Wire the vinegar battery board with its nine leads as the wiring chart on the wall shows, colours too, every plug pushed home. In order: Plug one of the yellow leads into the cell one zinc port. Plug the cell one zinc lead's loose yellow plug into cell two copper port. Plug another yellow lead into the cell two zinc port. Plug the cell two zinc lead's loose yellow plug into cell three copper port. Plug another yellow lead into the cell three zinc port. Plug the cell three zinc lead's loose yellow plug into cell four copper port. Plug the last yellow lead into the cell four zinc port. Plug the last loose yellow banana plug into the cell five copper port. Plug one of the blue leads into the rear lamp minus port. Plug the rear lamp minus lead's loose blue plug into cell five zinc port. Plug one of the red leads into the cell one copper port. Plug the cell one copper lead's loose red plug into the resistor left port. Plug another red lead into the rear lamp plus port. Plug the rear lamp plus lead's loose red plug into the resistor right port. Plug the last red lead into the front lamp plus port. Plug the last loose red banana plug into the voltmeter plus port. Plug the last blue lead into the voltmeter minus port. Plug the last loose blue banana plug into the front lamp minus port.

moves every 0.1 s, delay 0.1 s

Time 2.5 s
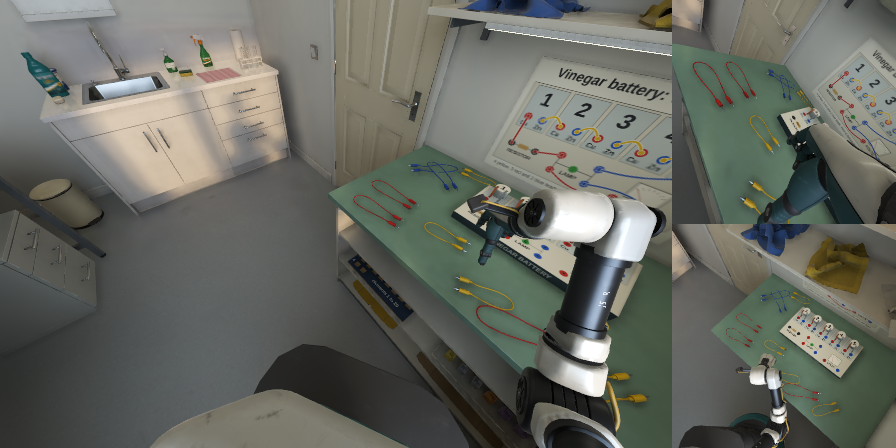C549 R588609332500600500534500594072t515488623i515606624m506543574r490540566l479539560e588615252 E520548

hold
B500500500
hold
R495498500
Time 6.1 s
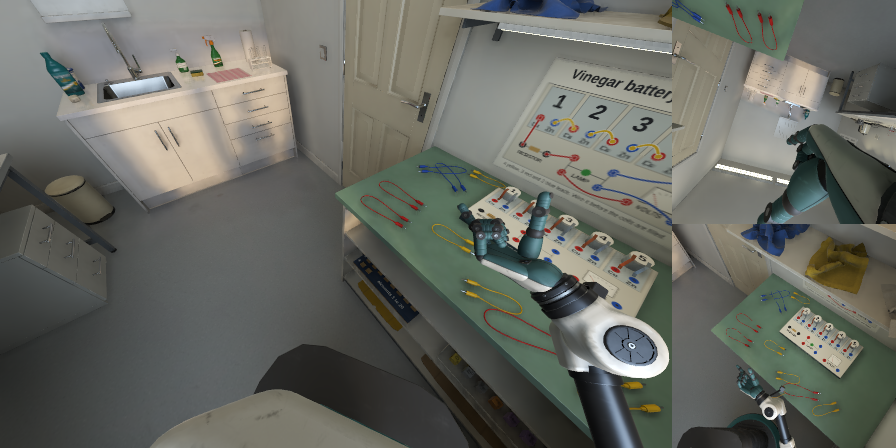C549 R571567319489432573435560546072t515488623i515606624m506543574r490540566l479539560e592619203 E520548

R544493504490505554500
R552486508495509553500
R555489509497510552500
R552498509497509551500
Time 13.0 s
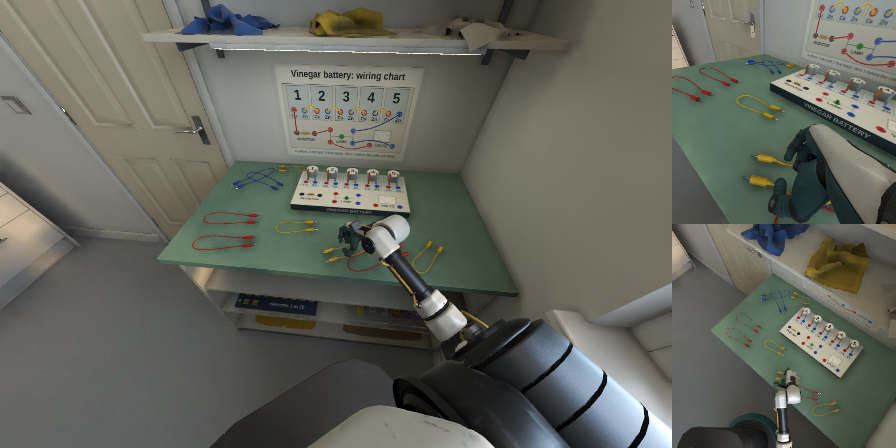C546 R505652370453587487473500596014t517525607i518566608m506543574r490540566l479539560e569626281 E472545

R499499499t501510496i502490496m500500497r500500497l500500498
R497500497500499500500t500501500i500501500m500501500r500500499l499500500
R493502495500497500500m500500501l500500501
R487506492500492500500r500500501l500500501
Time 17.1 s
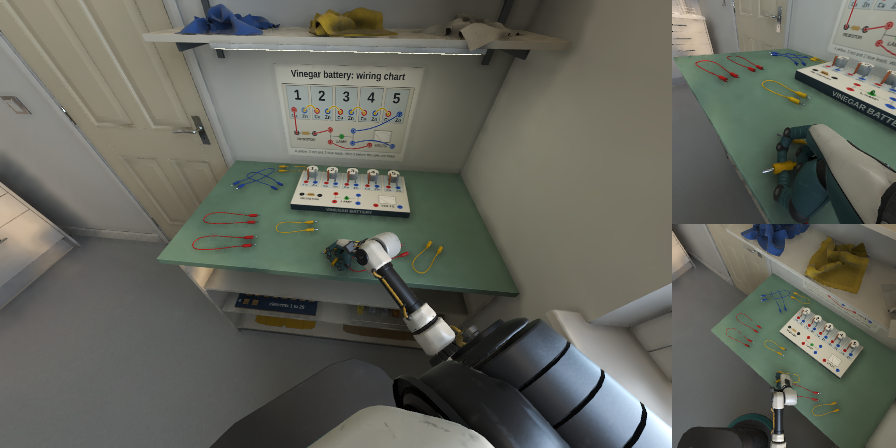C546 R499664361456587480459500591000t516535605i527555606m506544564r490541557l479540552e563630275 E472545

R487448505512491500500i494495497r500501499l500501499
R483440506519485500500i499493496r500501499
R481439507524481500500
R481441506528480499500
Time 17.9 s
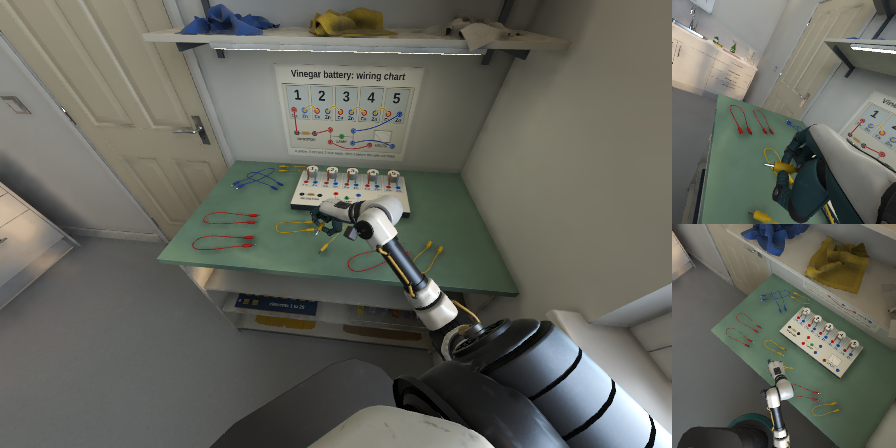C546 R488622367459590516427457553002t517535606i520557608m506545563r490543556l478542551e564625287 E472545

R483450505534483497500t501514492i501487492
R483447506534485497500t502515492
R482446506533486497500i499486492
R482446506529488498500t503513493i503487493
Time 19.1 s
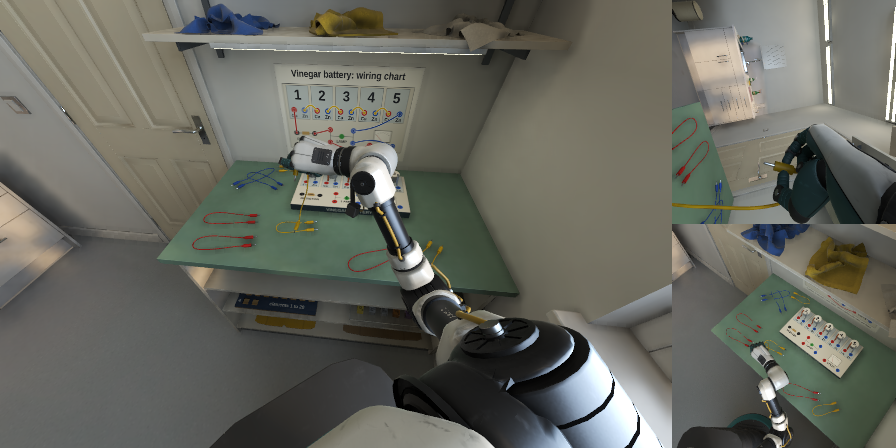C546 R474578374448556565417450477001t517535606i518557608m506545563r490543556l478542551e551618305 E472545

hold
hold
hold
hold
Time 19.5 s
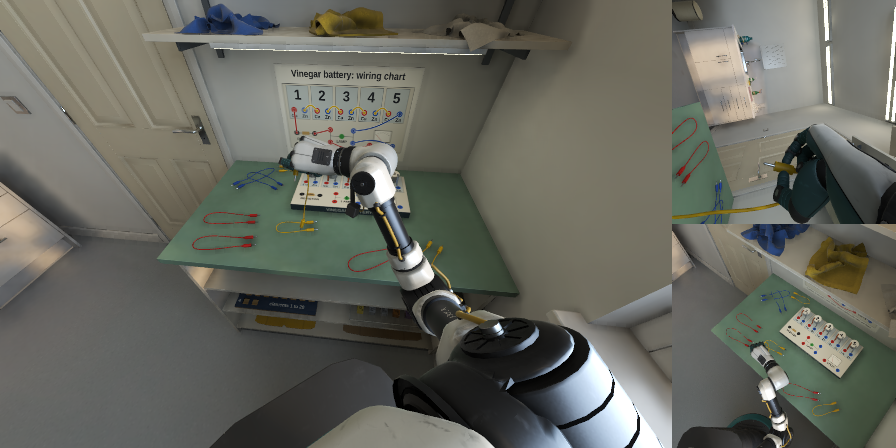C546 R474578374448556565417450477002t516534606i518557608m506545563r490543556l478542551e551618305 E472545

B502499502
B509495507
B518491514
B527486521
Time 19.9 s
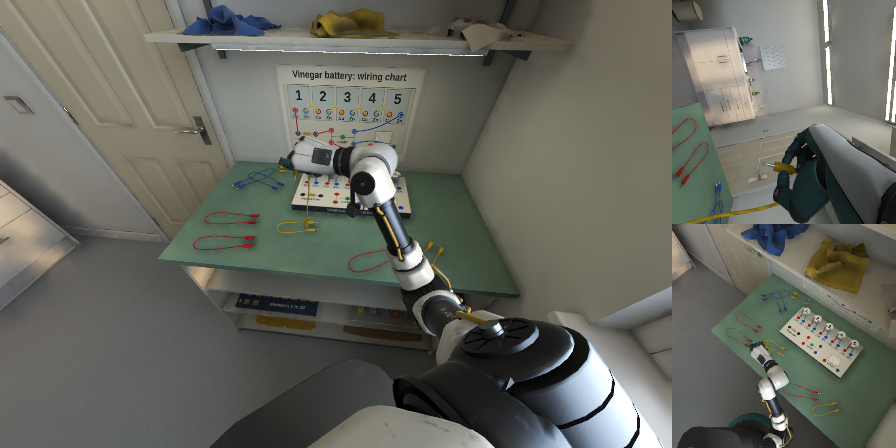C545 R474577375448556565417450476002t516534606i518557608m506545563r490543556l478542551e551618307 E472545

B534483527
B541480532
B544478534
B546477536
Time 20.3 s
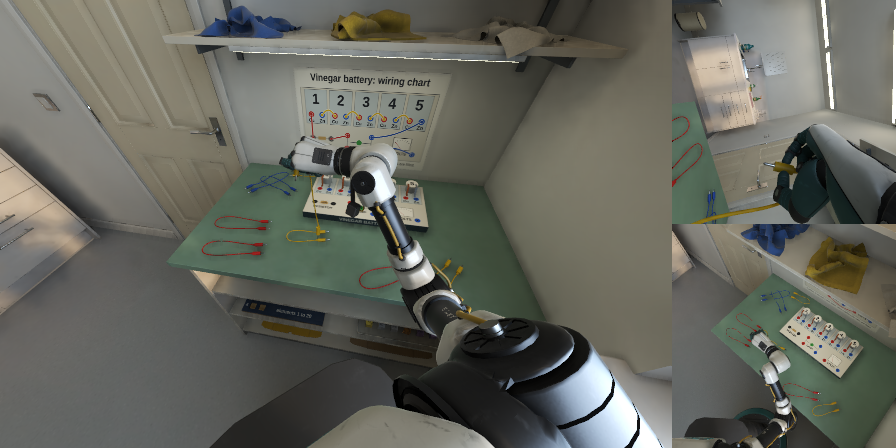C546 R474578375448556565417450477002t516534606i518557608m506545563r490543556l478542551e551618306 E472545

B546478536
B545479535
R498498498 B541480532
B535482529
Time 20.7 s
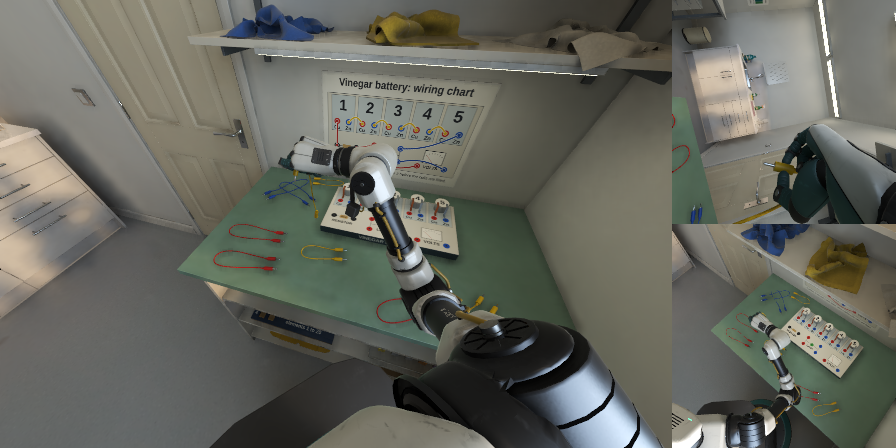C546 R474578374448556565417450477002t516534606i518557608m506545563r490543556l478542551e550618305 E472545

B528486523
B521490516
Rt499507496 B511494508
hold
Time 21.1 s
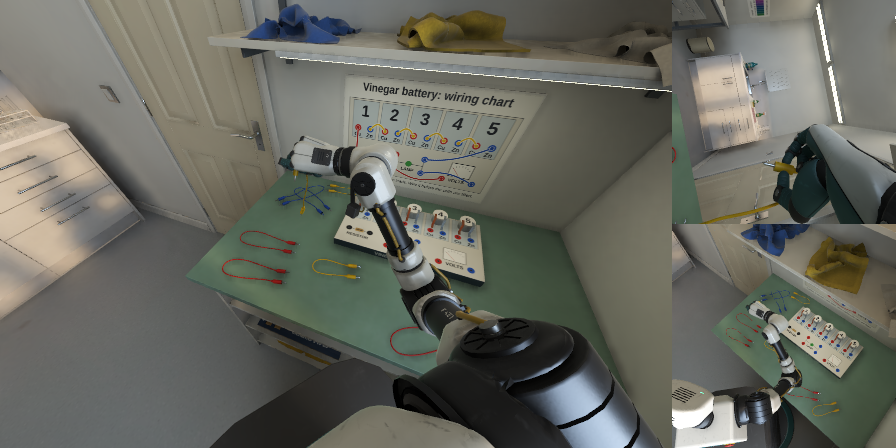C546 R474578373448556565417450477002t516534606i518557608m506545563r490543556l478542551e551618303 E472545

hold
hold
hold
hold
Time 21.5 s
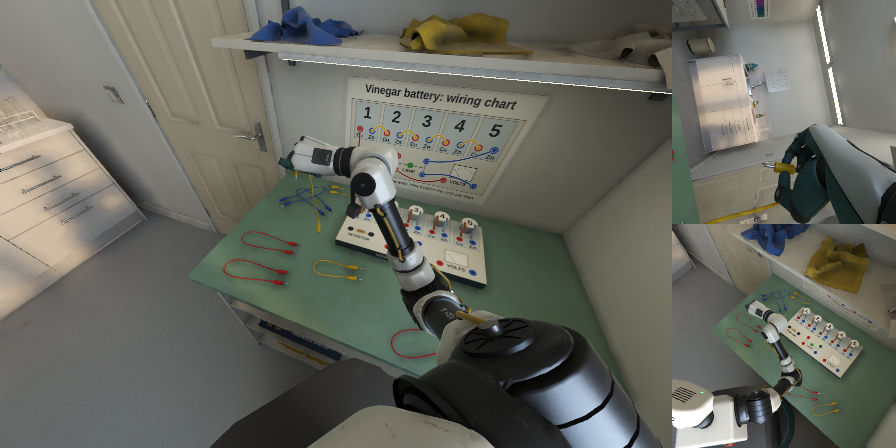C546 R474578374448556565417450476001t515535606i518557608m506545563r490543556l478542551e551618306 E472545

hold
hold
hold
hold
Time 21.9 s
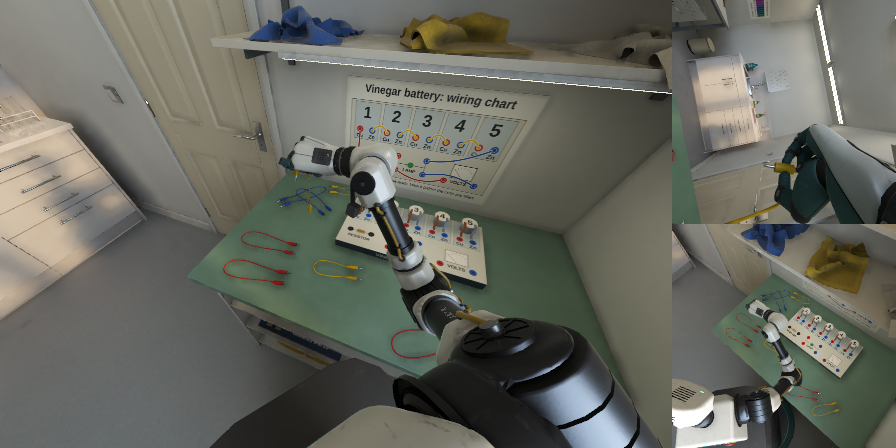C546 R474578374448556565417450477001t515535606i518557608m506545563r490543556l478542551e551618305 E472545

hold
hold
hold
E488500
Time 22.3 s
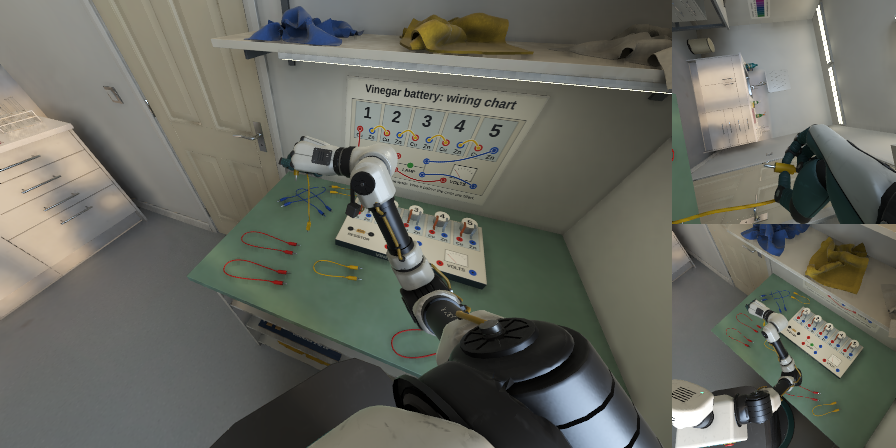C546 R474578374448556565417450477001t515535606i518557608m506545563r490543556l478542551e551618305 E472545

E463500
E435500
E419500
E426500
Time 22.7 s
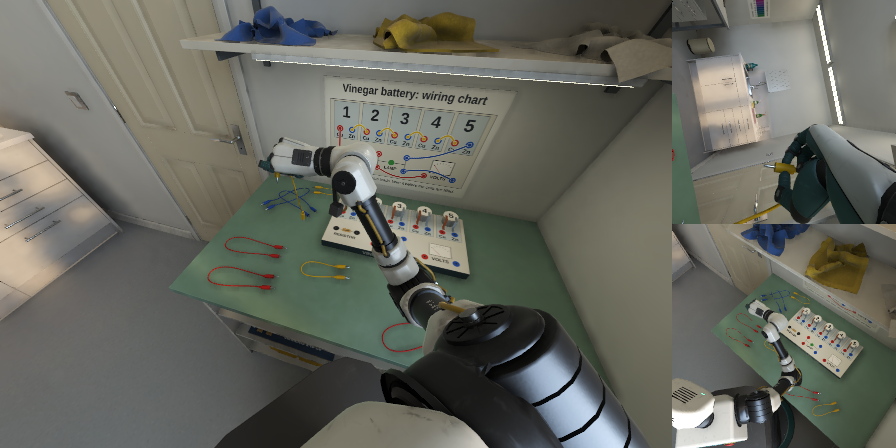C546 R457578370441556558420450467001t515535606i518557608m506545563r490543556l478542551e541618311 E465545

E450500
hold
hold
hold
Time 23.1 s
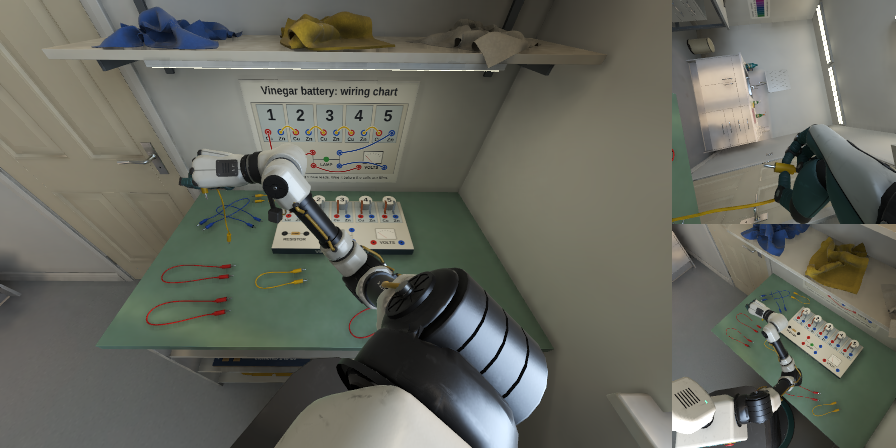C546 R423578354428556541431450448001t515535606i518557608m506545563r490543556l478542551e519618318 E450545

hold
hold
hold
hold
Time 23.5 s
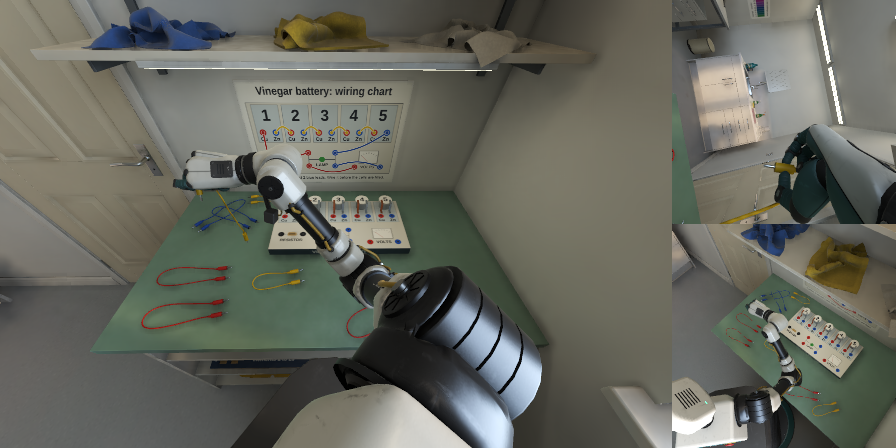C546 R421578354428556540432450447001t515535606i518557608m506545563r490543556l478542551e518618318 E450545

hold
hold
hold
hold
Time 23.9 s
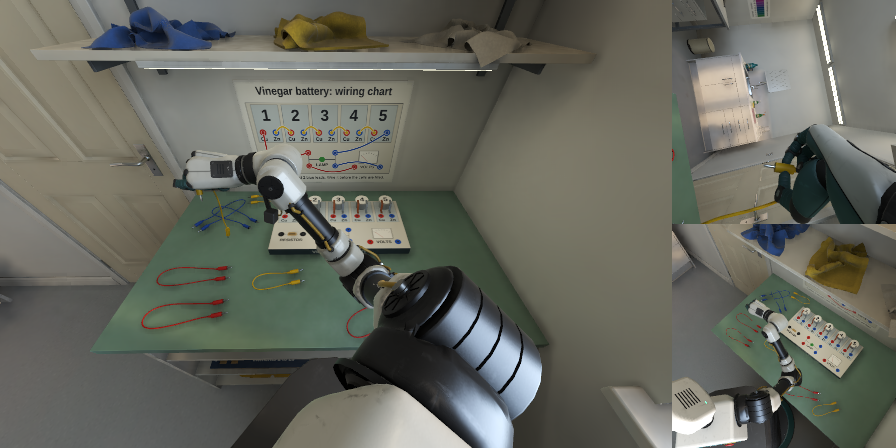C546 R421578354428556540432450447001t515535606i518557608m506545563r490543556l478542551e518618318 E450545

hold
hold
hold
hold
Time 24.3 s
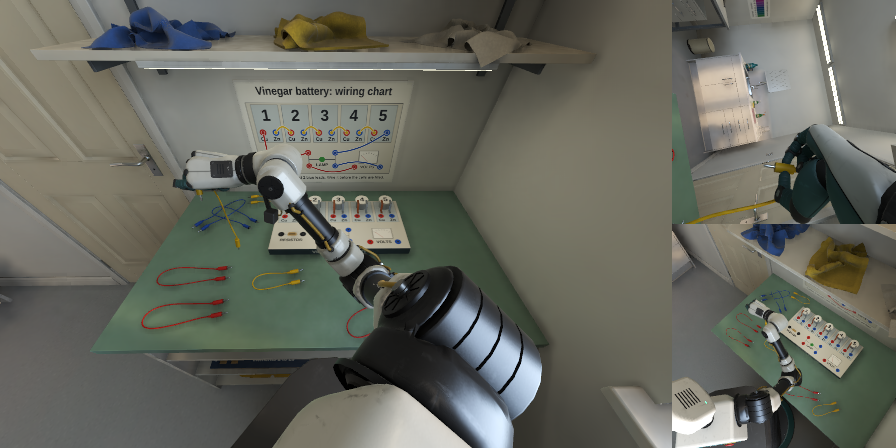C546 R421578354428556540432450447001t515535606i518557608m506545563r490543556l478542551e518618318 E450545

R499499500501500498500
R498500502502500496500
R495502507505501493500
R493504512508501489500
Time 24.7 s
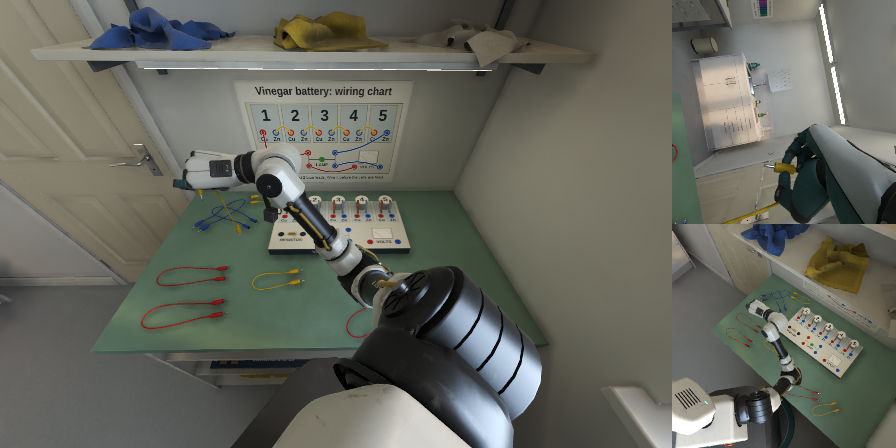C546 R421578354429557541430453446001t515535606i518557608m506545563r490543556l478542551e517617319 E450545

R491506518511501486500
R490508523512501483500t501508497i502492496
R489510529514501479500t501509496i502490495
R487510533514500476500t501511495i502489494
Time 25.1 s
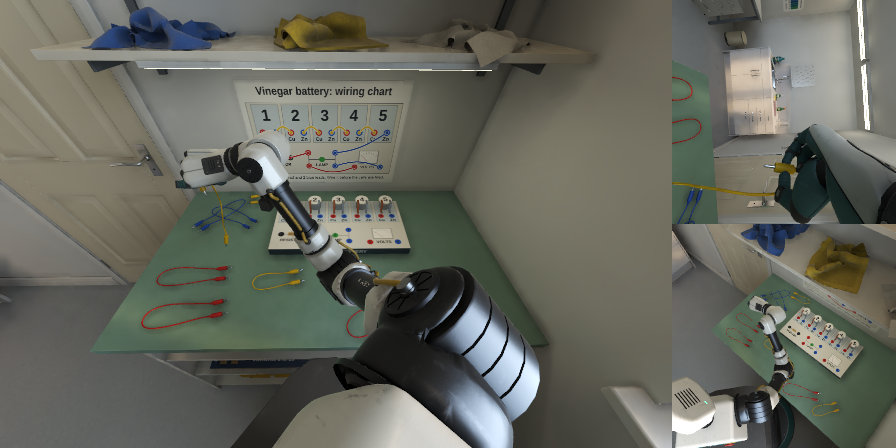C546 R418582363441563551423474442001t515535606i519557608m506545563r490543556l478542551e503614319 E450545

R485509532514498475500t502512493i502488493
R484507528513496475500t502514493i503487492
R486508523511494475500t503515492i503485491
R490511518509493476500
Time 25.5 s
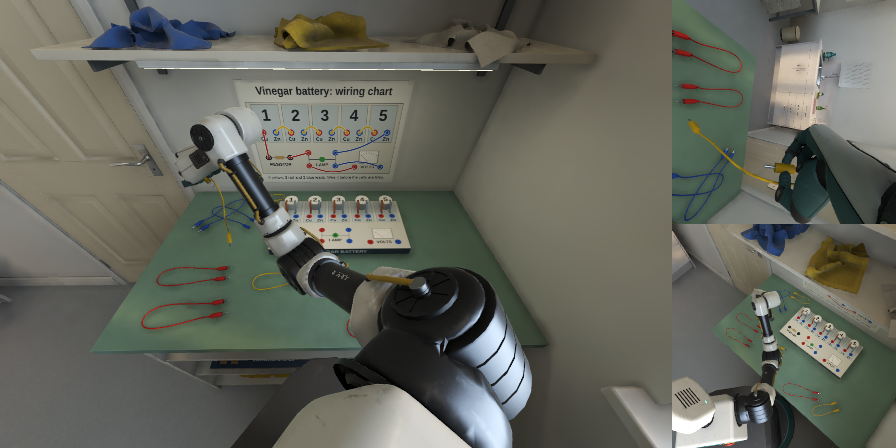C546 R413587377463569562423514438001t514535605i518557608m506545563r490543556l478542551e482602318 E450545

R495516513508493478500
R499520511506493480500
R504524511503494483500
R509526510502496488500
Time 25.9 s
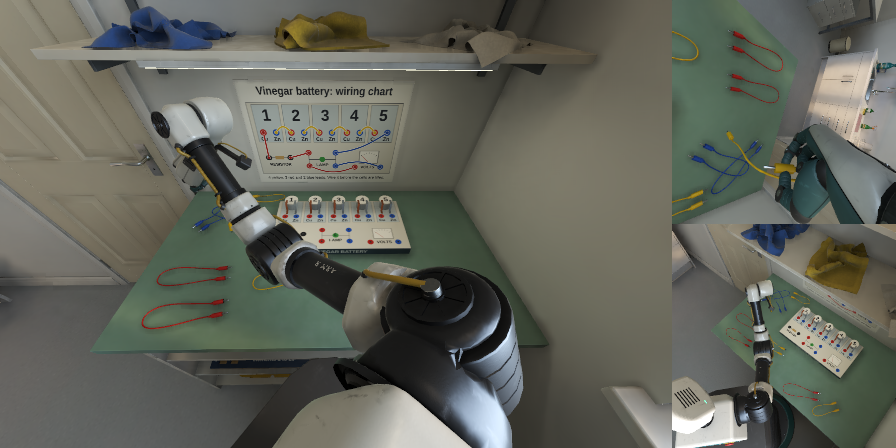C546 R411595384479572567439544434000t514535605i519556608m506545563r490543556l478542551e472590317 E450545

R515531507499497491500t503513493i502488493
R521534504497497494500t502509496i501492496
R527535501495497496500t501507497i501494497
R532535499494497497500
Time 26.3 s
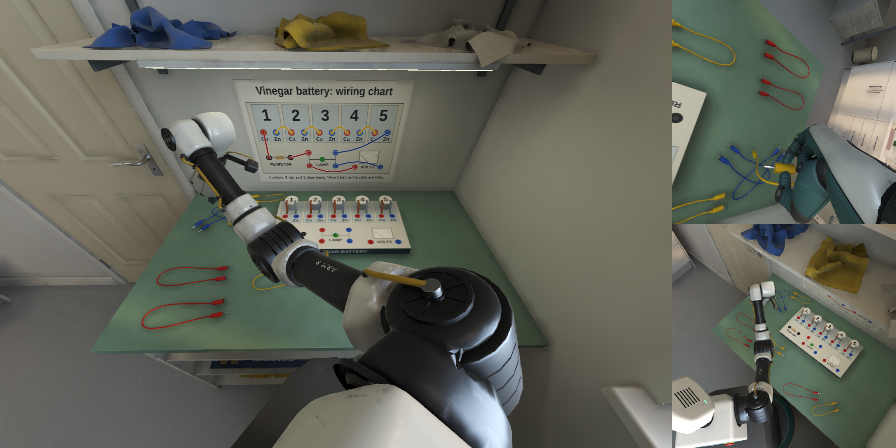C546 R417608388486575565450551430001t515535606i518556608m506545563r490543556l478542551e474592318 E450545

R536533498494497499500i501493496
R538532500494498501500
R540530505495500504500
R541528511497502507500
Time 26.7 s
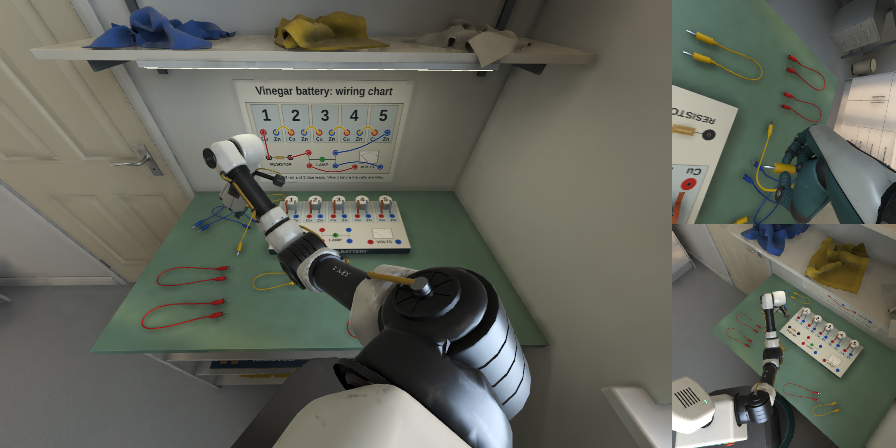C546 R431623388485580558454546424001t514535606i518557608m506545563r490543556l478542551e487603321 E450545

R538525515498505511500
R534523516497507514500
R529521517497509517500t502508496i502492495
R524519518497511519500
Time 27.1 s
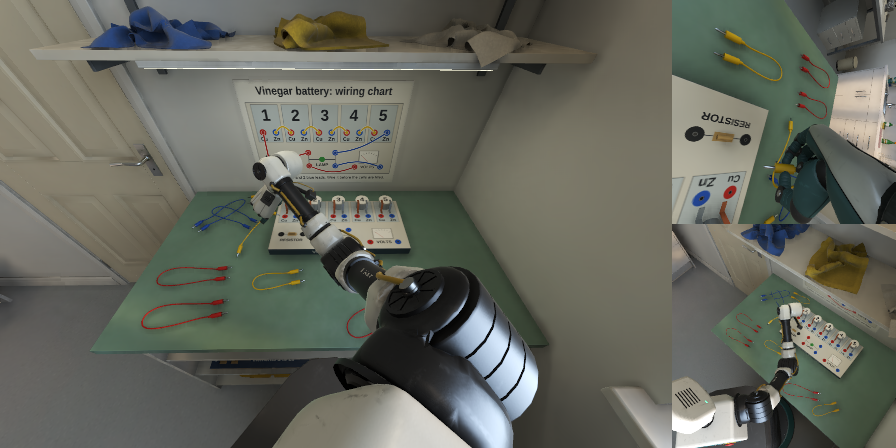C546 R446635394477580555443535425001t514535606i518557608m506545563r490543556l478542551e510610325 E450545

R521515518498511519500t502509496i502490495
R519511519499511517500t502511494i501489494
R518506519500512515500t502512493i501488493
R517504519500513514500t502511494i502489493
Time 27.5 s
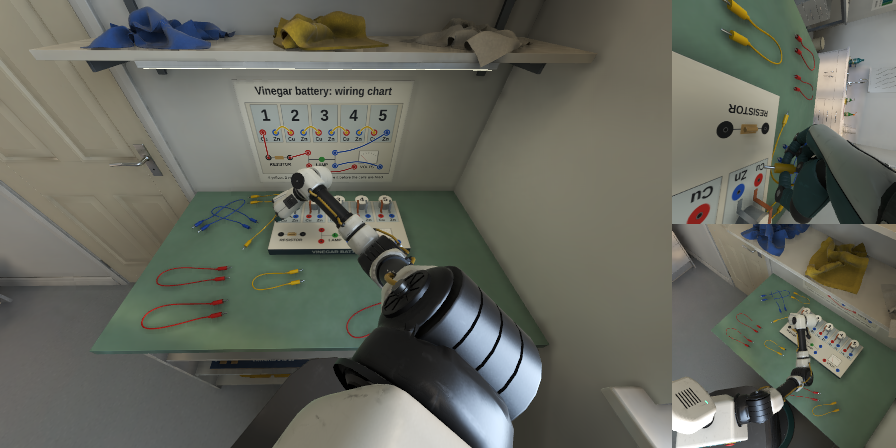C546 R455642402465574557426515435001t514535606i518557608m506545563r490543556l478542551e531610326 E450545

R514505516500511512500t502509496i500491495
R511506512501508509500t503506498i496496499
R506506507501504505500i500494497
R503505503501502502500i502492496
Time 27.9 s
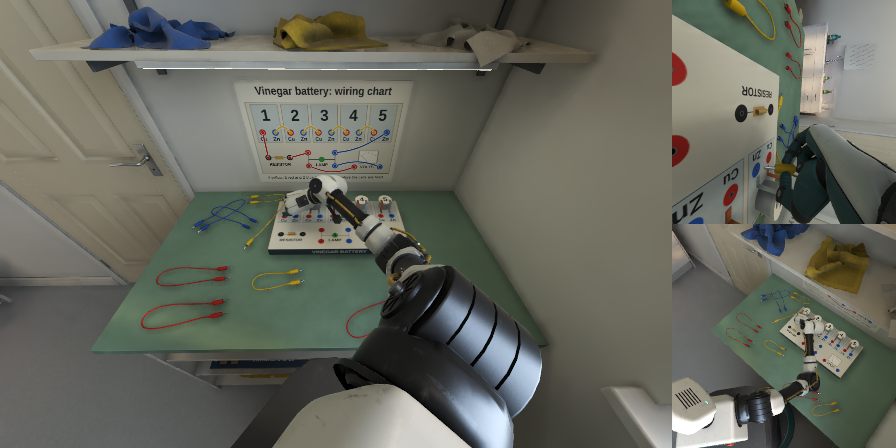C546 R461645410462568563415501447001t514535606i518557608m506545563r490543556l478542551e540609326 E450545

Ri501492495
R499500498501500500500
hold
hold
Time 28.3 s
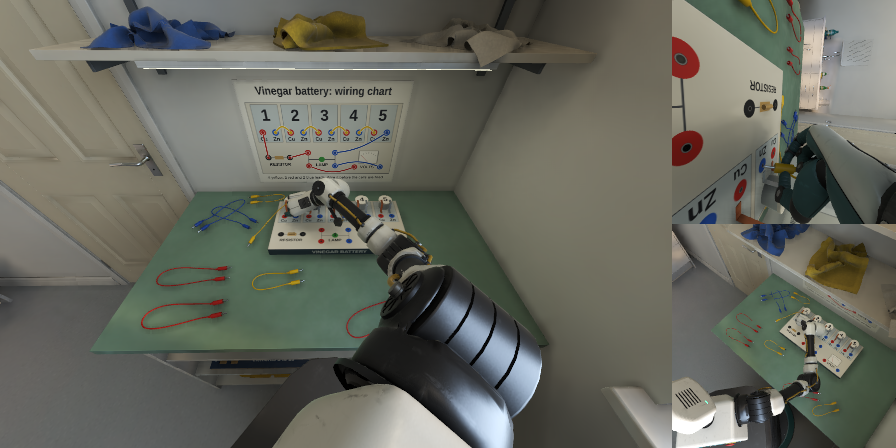C546 R461647411462567564414500449001t515535606i519557608m506545563r490543556l478542551e540609326 E450545

hold
hold
hold
R501497498
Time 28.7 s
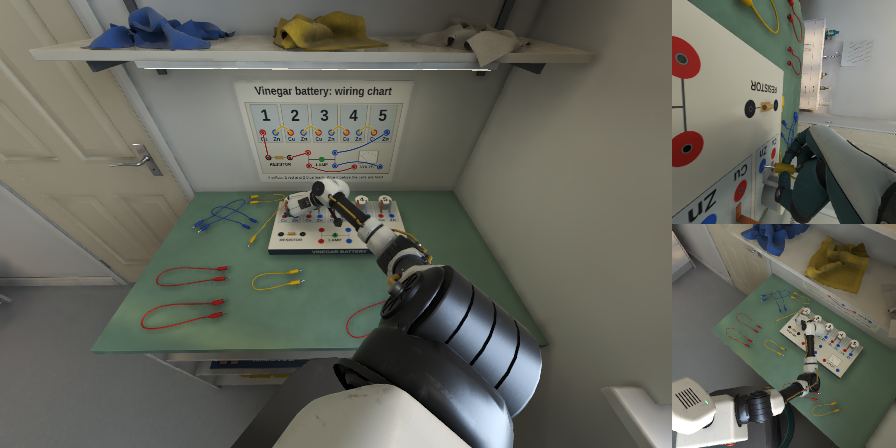C546 R461647411462567564414500449001t515535606i518557608m506545563r490543556l478542551e540609326 E450545

hold
hold
hold
hold
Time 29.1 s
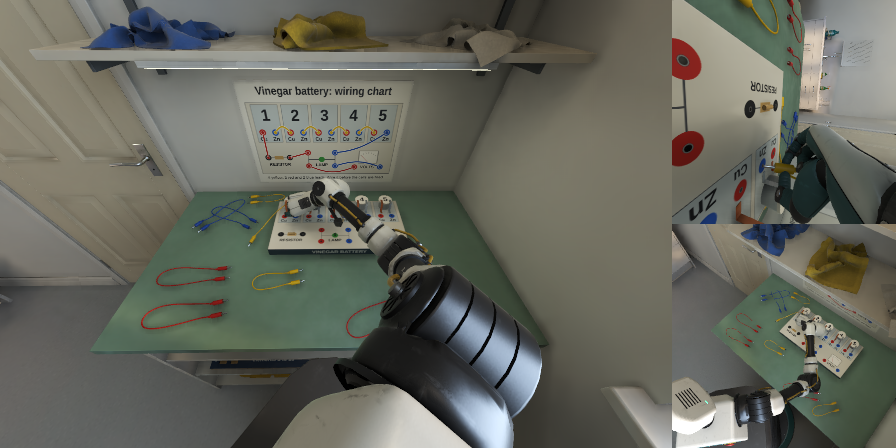C546 R462646411462567564414500449001t515535606i518557608m506545563r490543556l478542551e541609326 E450545

hold
R497500501
R495502503
R494503503
R495502501
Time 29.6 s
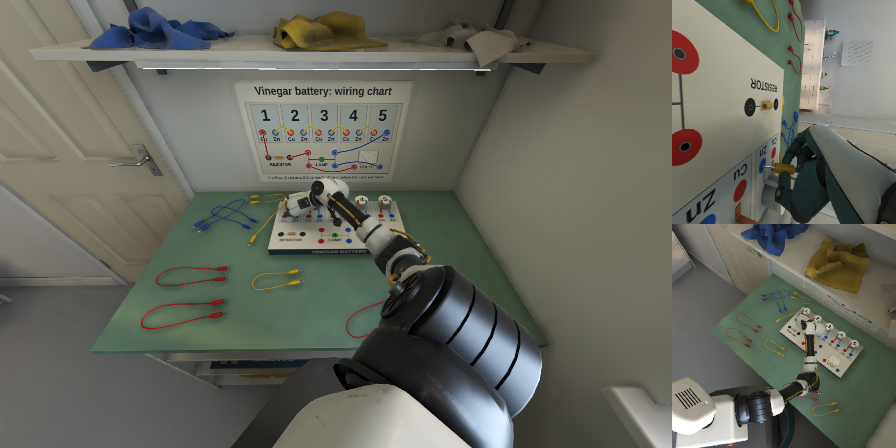C546 R461647412462567564414500449001t515535606i518557608m506545563r490543556l478542551e538610326 E450545

R496501501
R496500501
R496500502
R496500501
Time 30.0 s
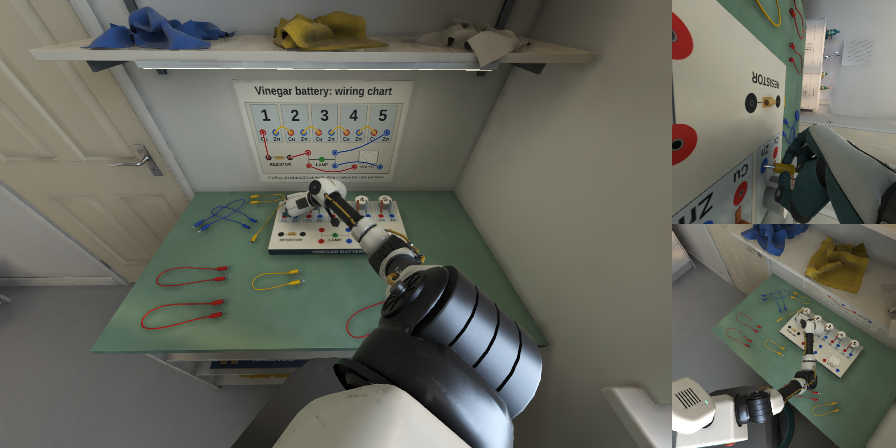C546 R459649413462567564414500449001t515535606i518557608m506545563r490543556l478542551e535610326 E450545

R497501501
R497500501
R497499501
R497499500
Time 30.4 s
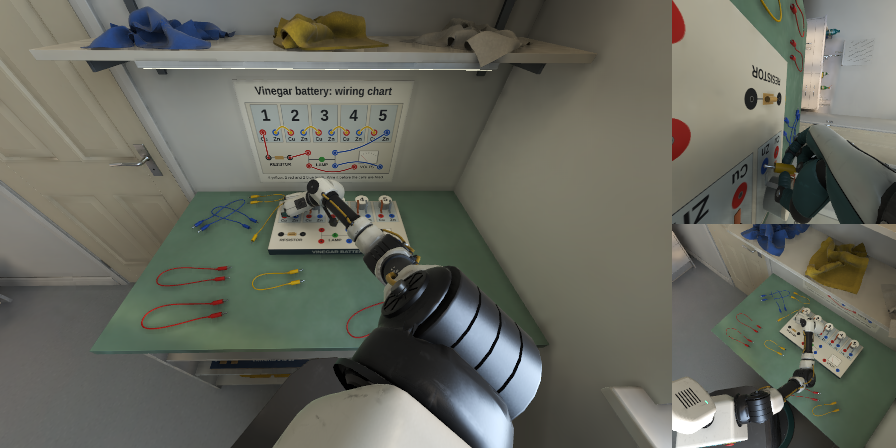C546 R457650414462567564414500449001t515535606i518557608m506545563r490543556l478542551e532610327 E450545

R498500499
R500500499
R503498498
R505497496
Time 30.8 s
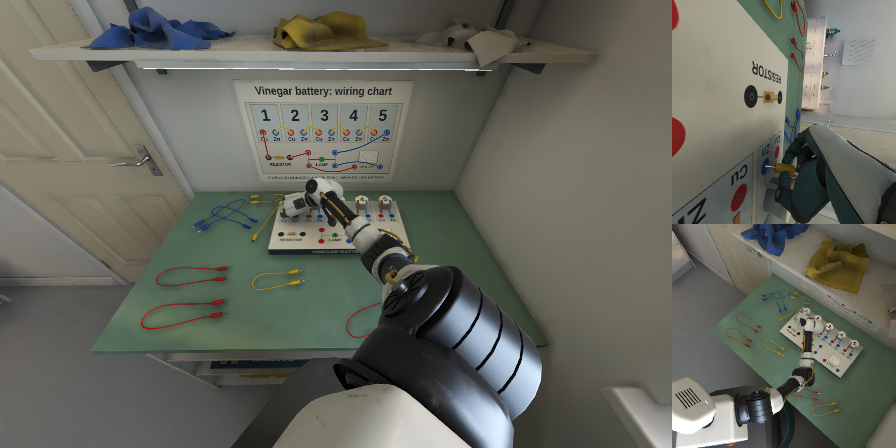C546 R456650414462567564414500449001t515535606i518557608m506545563r490543556l478542551e531610327 E450545

R506497495
R506498495
R507499496t502509495i502491495
R506499496t502508496i502493496
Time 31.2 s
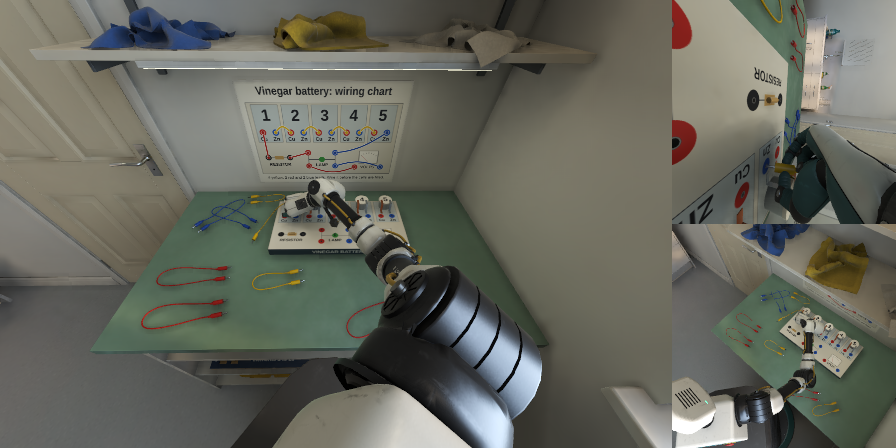C546 R458650413462567564414500449001t515535606i518557608m506545563r490543556l478542551e534610327 E450545

R504500497t502509496i502492496
Rt503510495i501490494
R501499499500500500500t504512494i501488493
R501499499t504513493i503487492
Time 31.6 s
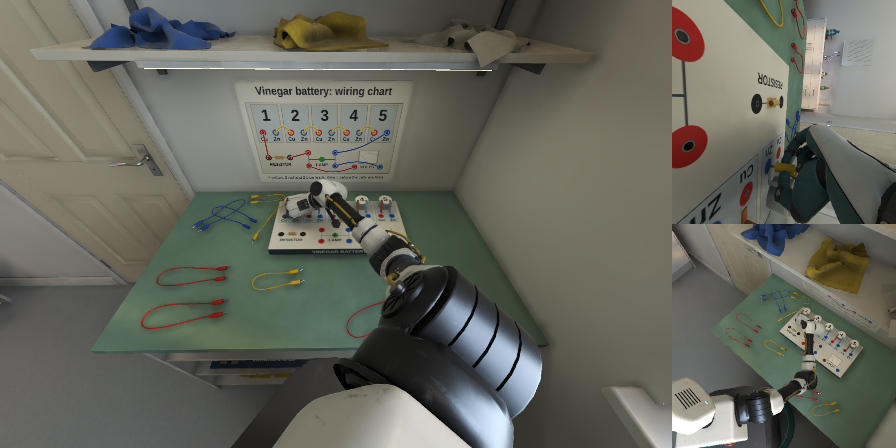C546 R460650413462567564414500449001t515535606i519557608m506545563r490543556l478542551e536610326 E450545

R501499499t503515492i503486491
Rt504518490i504483489
R501500499t505522486i505479485
R502502499t505523485i505478484
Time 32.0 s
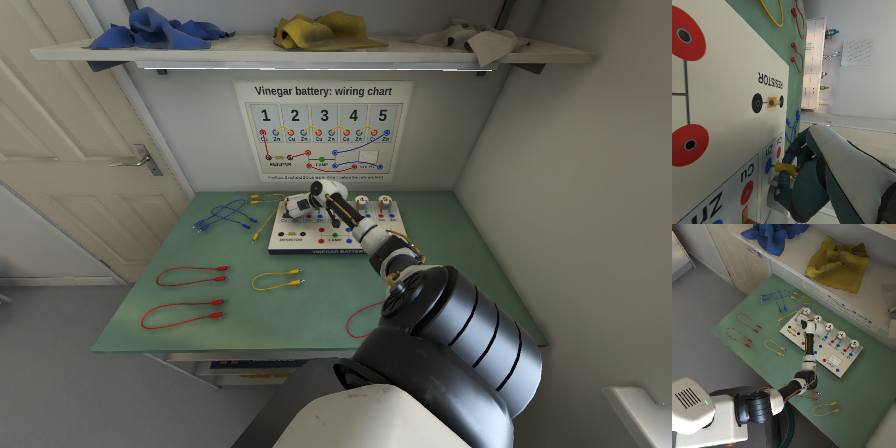C546 R460650413462567564414500449001t516535606i518557608m506545563r490543556l478542551e536610326 E450545

R502504499
R502505499
R502506499
R501507499
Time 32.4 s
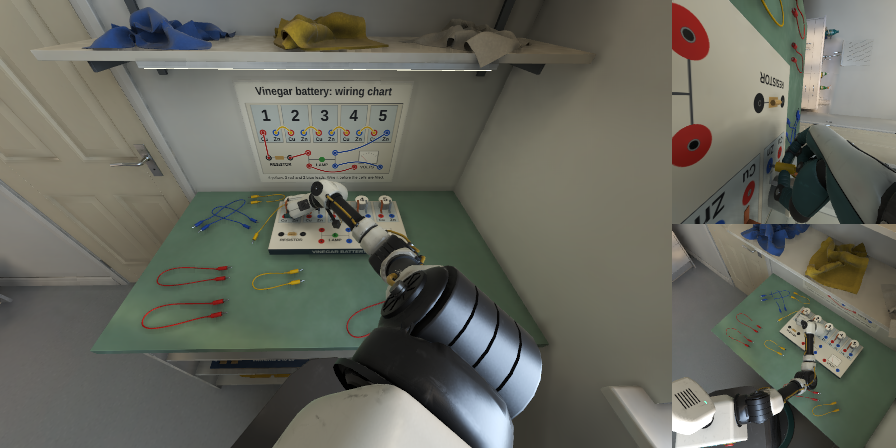C546 R460651413462566564414500449000t516536606i518557608m506545563r490543556l478542551e536610327 E450545

R501506498
R502508498
R502510498
R502511498
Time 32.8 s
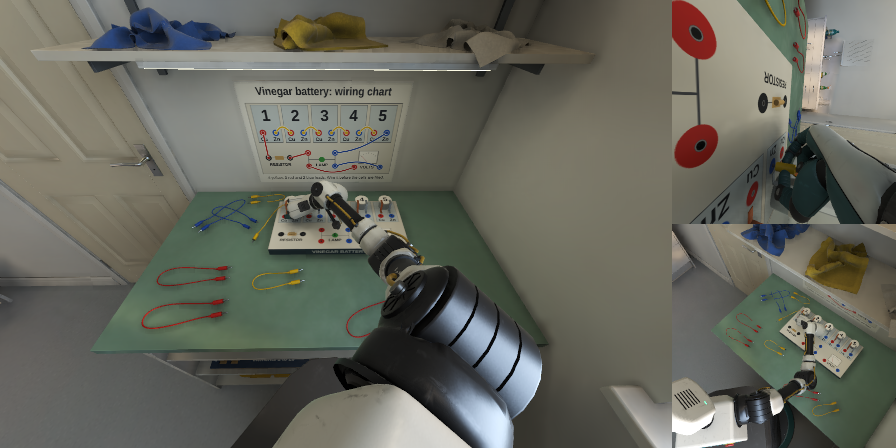C546 R460652414461566564414500449000t515536605i518558608m506545563r490543556l478542551e535610327 E450545

R502513498
R502514497
hold
hold
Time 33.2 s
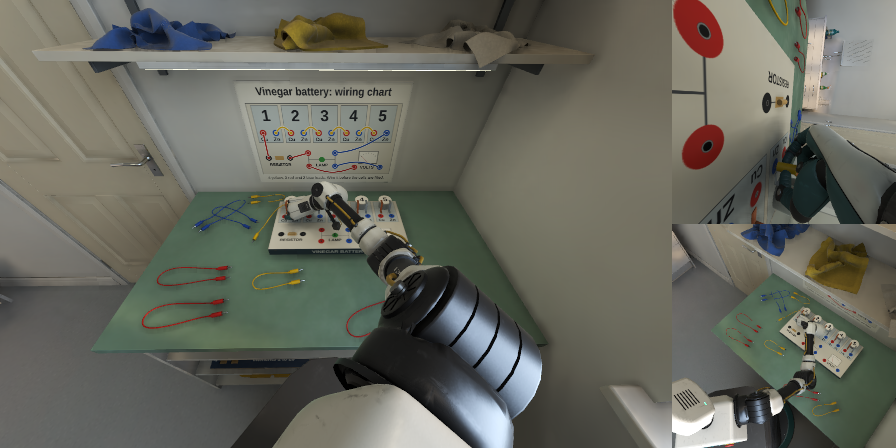C545 R460653414461566565414500449000t514536605i518558608m506545563r490543556l478542551e535610327 E450545

hold
R502506497t506520488i505479486m500500501r499500501l500500501
R502500497t504510495i502489493m500498504r500498503l501499503
R501499497t503498501i500502498m500500506r500498506l501498507
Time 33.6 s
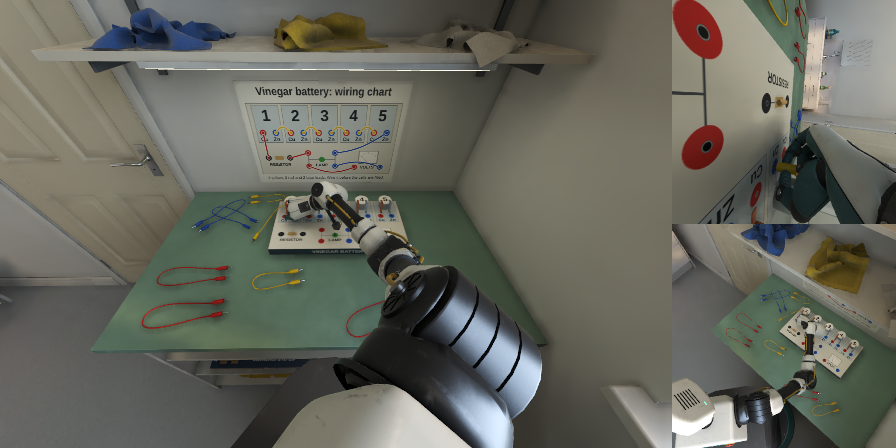C546 R460652414462566564414500449000t514536605i518558608m506545563r490542556l478541551e535610327 E450545

R501498498t503493501i499507499m500499506r500498509l500499504
R501492498t503492501i499507500m500500506r500499508l500499502
R499482498i499506501m500500503r500500506l500500502
R498479499t500498500i500502500m500500502r500501504
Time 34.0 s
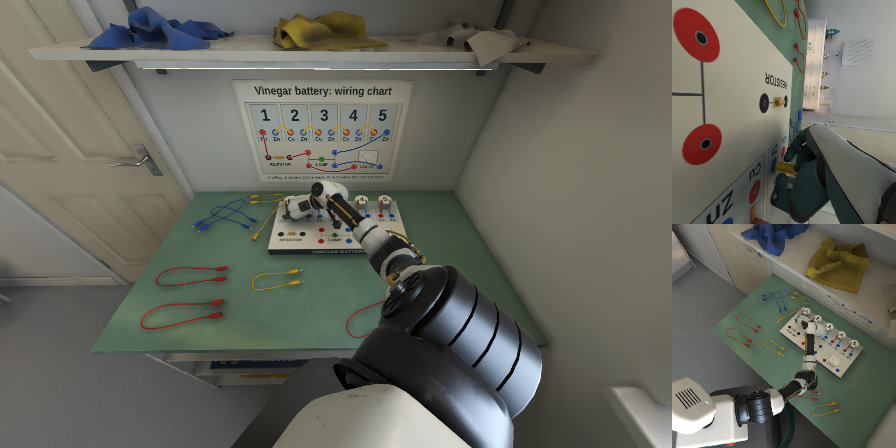C546 R461651413462567564414500449010t518529606i518565608m506544570r490540566l478540556e536610326 E450545

R499483499i500499500m500500504r500501500
R500490499r500500499l500500501
Ri500499500m500500502
hold
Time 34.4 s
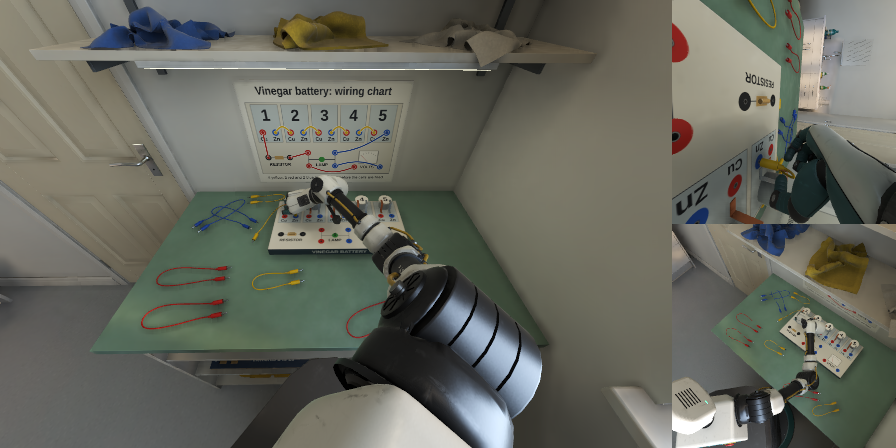C546 R460646413462567564414500449011t518529606i517565608m506544574r490540567l478540559e538609327 E450545

Rl501500501
R499498499t500505500i501495500
R498499499
R498500500i501495500
Rt500502500i500495500
R499498499i500495500
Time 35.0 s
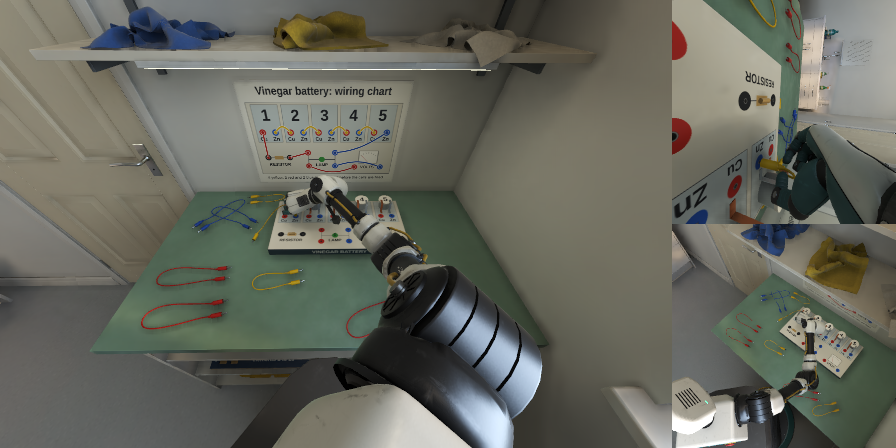C546 R460646413462567564414500449004t518533606i518560608m506544574r490540567l479540559e537609327 E450545

Rt500502500i500495500
R500498498t500503500i501495500
R500500498t500503500i501495500
R501502499t500504500i500499500
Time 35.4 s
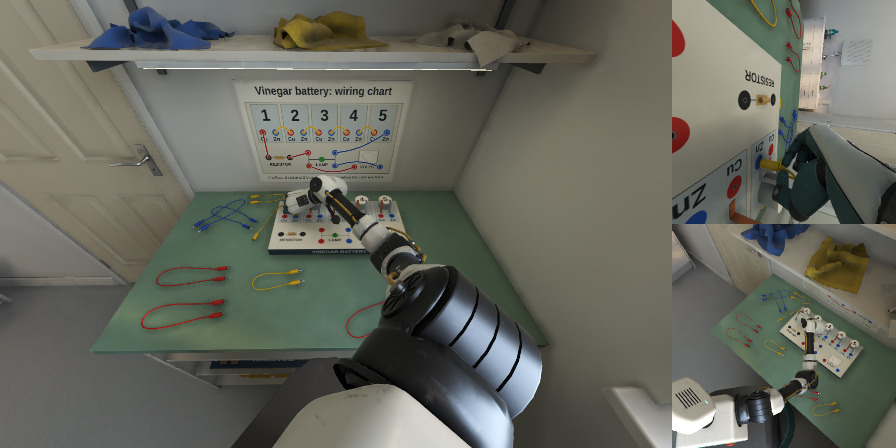C546 R460646413462567564414500449000t518535607i519555608m506544574r490540567l479540559e536609327 E450545

R501504499t501508495i502491494m500500499r500500498l500500499
R501506499t503517489i504483487m500500497r500500497l500500497
R501508499t503523483i504476481r500500497
R502509499t503522485i503478483m500500497r500500497l501500498
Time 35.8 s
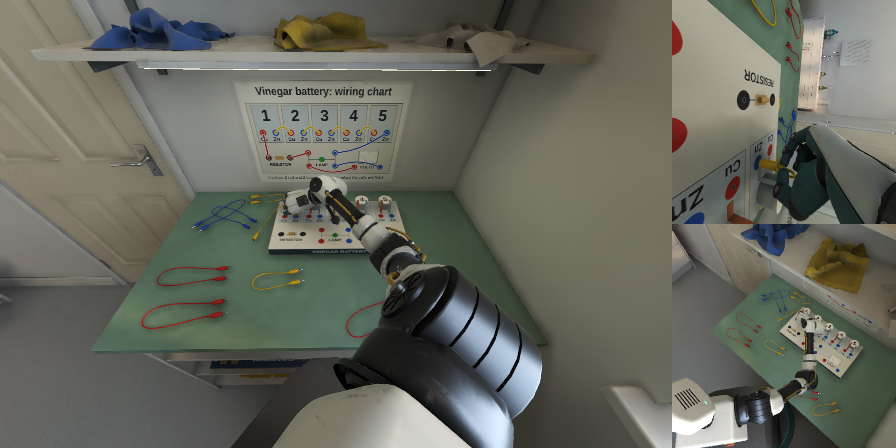C546 R459646414461566564414500449000t518537606i521554608m506544573r490540565l479540558e536609328 E450545

Rm500500497r500500497l501501498
Rm500500497r500500497l500501498
Rm500500497r500500497l500500498
Rm500500497r500500497l500500498
